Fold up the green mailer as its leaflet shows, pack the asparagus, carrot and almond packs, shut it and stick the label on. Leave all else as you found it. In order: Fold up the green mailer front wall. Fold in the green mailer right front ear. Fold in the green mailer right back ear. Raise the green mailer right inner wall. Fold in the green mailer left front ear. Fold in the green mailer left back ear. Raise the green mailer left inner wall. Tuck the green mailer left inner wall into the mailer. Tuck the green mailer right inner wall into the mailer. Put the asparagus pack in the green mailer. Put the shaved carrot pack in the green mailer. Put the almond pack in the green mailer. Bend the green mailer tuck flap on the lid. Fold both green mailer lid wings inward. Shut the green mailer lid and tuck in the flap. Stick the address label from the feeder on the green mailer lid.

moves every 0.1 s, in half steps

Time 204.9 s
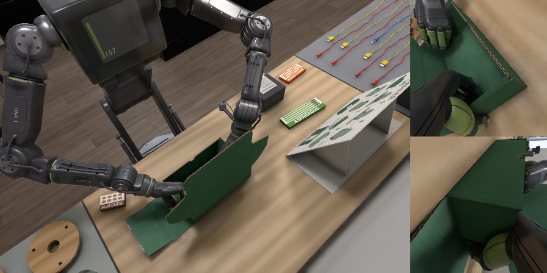C555 R466699313542565436581505559000t515534624i520546624m504550623r487549622l472550610e356644337 L508700357525597502576479562029t515472623i521429625m504427625r487431622l472431609e532626438

L505502506t501490497i499510498m500504499r500503499l500501500
L505502506t501490498i499511498m500505499
Lt501489498i499512498m500505499r501504499l500501500
L504500505t501489497i500513497m500505499
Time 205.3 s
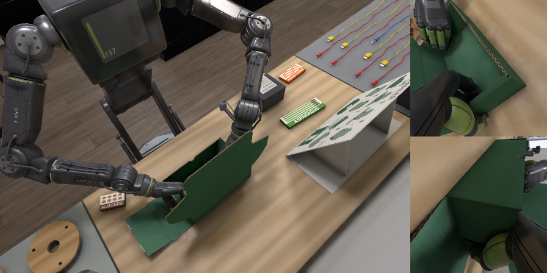C555 R466699313542565436581505559000t515534624i520546624m504550623r487549622l472550610e356644337 L508701357525597502576479562026t515470623i521429625m504428625r487432621l472432609e532626438

Lt501487497i500514497m500506499l500501500
Lt501486496i500515497m500506499l500502500
Lt501485495i499515496m500507498
Lt501483495i499516496m500507498r500504499
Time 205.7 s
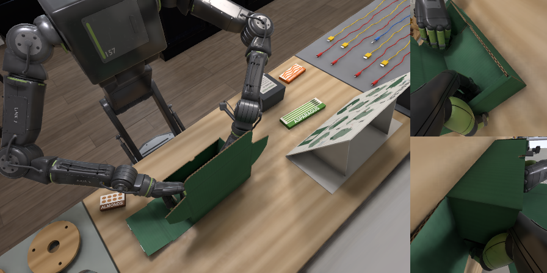C555 R466699313542565436581505559000t515534624i520546624m504550623r487549622l472550610e356644337 L508701357525597502576479562024t515469623i521430626m504430625r488432621l472433609e532626438

Lt502482494i499517495m500507498l500501500
Lt502481494
Lt502483495i499515496
Lt501493498i500506498m500502499r500501500
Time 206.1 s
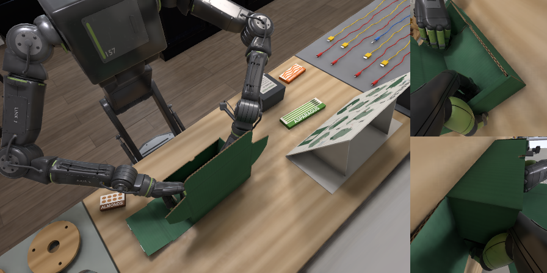C555 R466699313542565437581505559000t515534624i520546624m504550623r487549622l472550610e356644337 L508701357525597502575479562023t515468623i521431626m504431625r488433621l472434609e532626439

L499498502t500501500i500499500m500499500r500499500l500499500
L497498500t500502500i500498500m500498500r500498500l500498500
L496498499
hold
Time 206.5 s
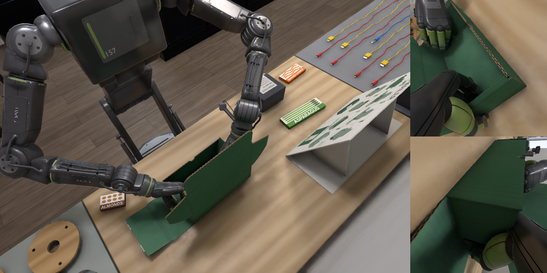C555 R466699313542565437581505559000t515534624i520546624m504550623r487549622l472550610e356644337 L508701357525597502575479562029t515472623i521428626m504428625r488431621l472432609e532626438

L496500499l500499500
L497500498501500498500
L497500498502500497500t500500501i500502499r500502500
L497502500504500495500t501488497i500508498m500503499
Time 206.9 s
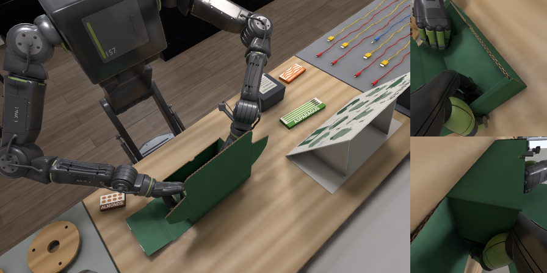C555 R466699313542565436581505559000t515534624i520546624m504550623r487549622l472550610e356644337 L508701357526596503575478562030t515473624i521429625m504428625r488432621l472432609e532626438

L497502500505500494500t502477493i500513497m500506499l501500500
L499500502504500498500t502484495i500509498m500504499r500502500
L500498503499500502500t502486496m500503499
L502496504496500505500t501486496i499509498r500502500
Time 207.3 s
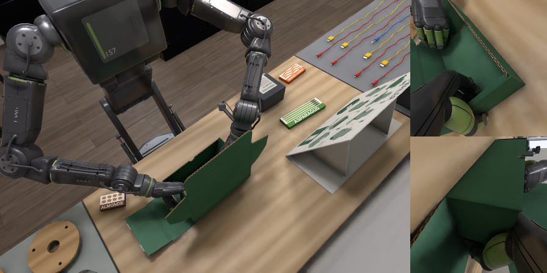C555 R466699313542565437581505559000t515534624i520546624m504550623r488549622l472550610e356644337 L508701357526596503575478562023t515468623i521431625m504431624r488433621l473432609e532626437

L505494504496500505500t501484495i499511498m500504499r500502499l500501500
L505494504t502484495i499512497m500505499r500503499
Lt502484495i500514497m500506499
Lt502484494i500514496l500502500
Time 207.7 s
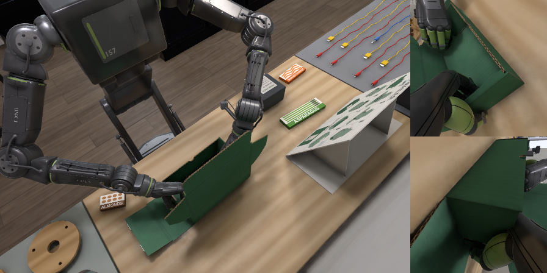C555 R466699313542565437581505559000t515534624i520546624m504550623r488549622l472550610e356644337 L509700358524597502576480562018t515465622i521432625m504432625r488434621l473432609e532626439

Lt502483494i500515496m501506498r500503499
Lt502481493i499515496m501507498
Lt502480493i499516496r500503499l500501500
Lt502479492i499516495m500507498l500501500
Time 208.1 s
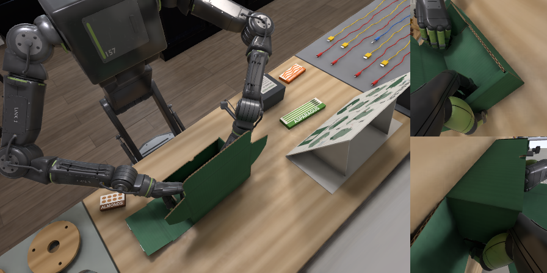C555 R466699313542565437581505559000t515534624i520546624m504550623r488549622l472550610e356644337 L509700358525597502576479562016t515464622i521433625m504433624r487435621l472434609e532626439

Lt503478491i499517495m500508498l500502500
Lt503477490i499518494
Lt503476489m500508497r501503500
hold
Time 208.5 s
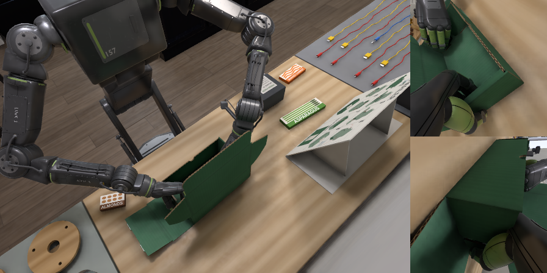C555 R466699313542565437581505559000t515534624i520546624m504550623r488549622l472550610e356644337 L509700358525597502576479562014t515463622i520434625m504434625r488436621l472436609e532626439

hold
Lt503476490i500517494m500508497r500503499l500501500
hold
L498498499499500502500
L498498499498500506500
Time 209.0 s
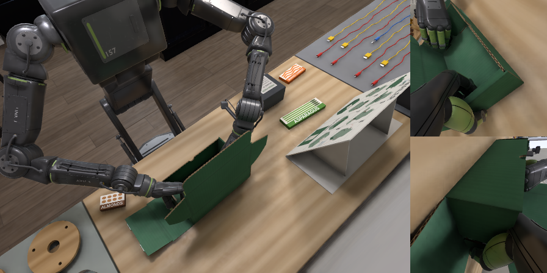C555 R466699313542565437581505559000t515534624i520546624m504550623r488549622l472550610e356644336 L509700358524597502576480562013t515463622i521435625m504435624r488437621l472437609e533626439

L498498499496500512500
L500498497494500515500
L500496497494500515500
L498496496495500514500
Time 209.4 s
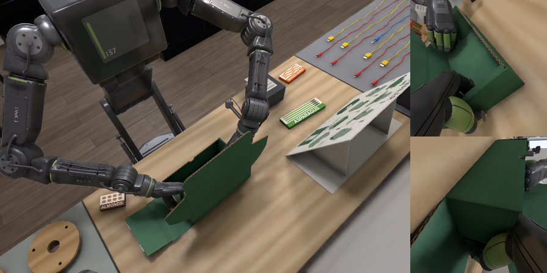C555 R466699313542565436581505559000t515534624i520546624m504550623r488549622l472550610e356644336 L509700358514599498577490562012t515463622i520436625m504436624r488437621l472437609e532628442

L498496496494500511500
Rt503516494i500495497r500499500
hold
hold
hold
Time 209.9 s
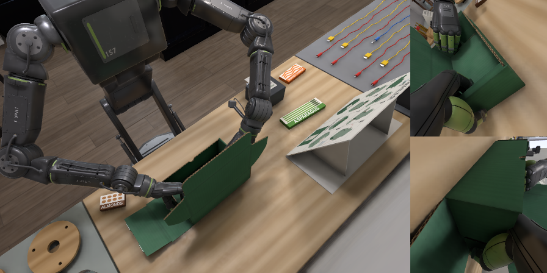C555 R466699313542565436581505559000t515534623i521546624m504550623r488548622l472550610e356643336 L509700357510599496578495563012t515463622i520436625m504436624r488437621l472437609e532629443

hold
L496498499496500505500
L497498500493500510500
L499498502490500513500
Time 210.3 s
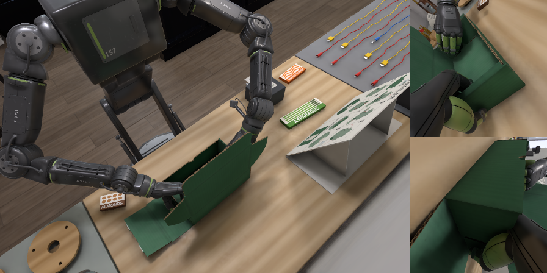C555 R466699313542565436581505559000t515534623i521546624m504550623r488548622l472550610e356643336 L509700357505600493578500563011t515463622i520437625m504436624r488437621l472437609e532630444

L499496502490500513500
L499496502490500513500
L500498500490500510500i500514495r500504499
Ll500502500
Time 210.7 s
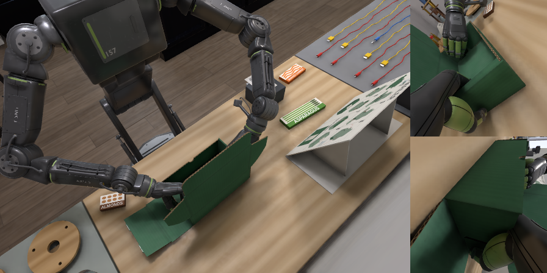C555 R466699313542565436581505559000t515534623i521546624m504550623r488548622l472550610e356643336 L509700357498599486578510562010t515462622i521437625m504436624r488436621l472436609e531632447

hold
hold
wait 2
R496506499t501508498i500499500 L496498499492498491500t501484494i499511497m501504499l501501499e507492508
Rt500501500i500501500 L494498498483496482500t501488496i500509498
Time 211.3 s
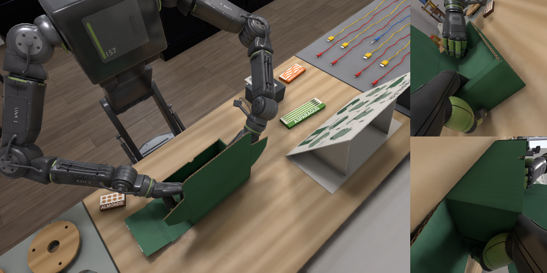C555 R466699313542565436581505559000t515534623i521547624m504550623r488548622l472550610e356643336 L509700357501599484578509562010t515462622i521437625m504436624r488436621l472437609e532632448

R495504496t500498500i500502501m500502500r500502500l500502500 L495498496477496477500t500490497i500507498m500503499r500503499
Rt500496500i500503501m500505500r500504500l500505500 L497498498474496475500t500491497i500506498m500502499
R495502496t500492500i500515501m500511501r500512500l500515501 L500496497471496475500t500492497i499504498m500501499l499500500
R497500498t500491500i500518500m500511501r500517501l500513500 L501496498471496475500t500493498i499504499l499499500
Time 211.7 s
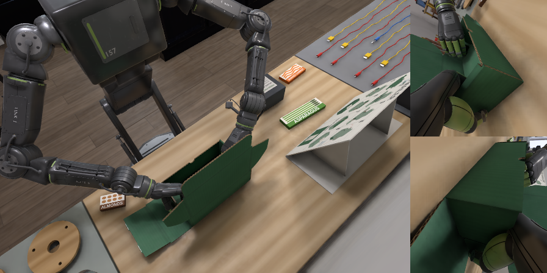C555 R466699312542565437581505559009t515529624i521551626m504555623r488553622l472556610e356643336 L509700355519592466578507563012t515464623i521437625m504436624r487437621l473437609e533631454

R498500496t500492501i500514500m500509502r500512500l500508500 L504496498471496475500i500503499
R497494498t500495501i500507500l501505499 L504494498470496477500i500504499r501502499
R491468506503500502500 L506494499473496479500t501493498
R484438515510500507500t500501500 L506496499479498481500
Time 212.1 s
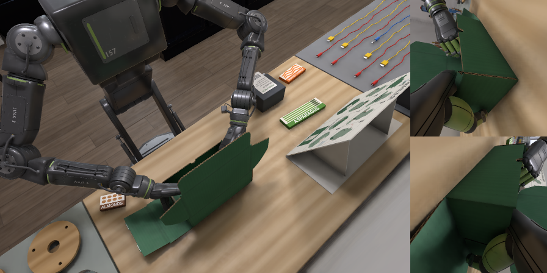C555 R465696312541566437581506558028t515521625i521565626m504564625r488564622l473566609e355641335 L510699354534579449577508563013t514464623i521437625m504436624r488436621l472436609e530636462

R480416520514500508500t500506500 L500498500488500489500t501493498m500502500
R476410519518500509500t500508500 L499498502495500496500i500503500r500501500
R469426504526496509500 Lt500493498
R464448488532494507500 L500502500
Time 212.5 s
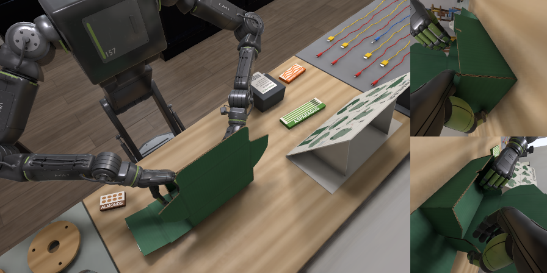C555 R460679316537577448580503560022t515528625i521565626m504564625r487565622l473567609e350629328 L511698354537575445578508562013t515465623i521437625m504436625r488436621l472436609e528638464

R461462478534494505500 L500512500i500504499r500502499
R461468475535494504500 L500520500t500492498
R461468475536494502500 L500528503
R462468474536496502500 L501534506i499503499r500501500
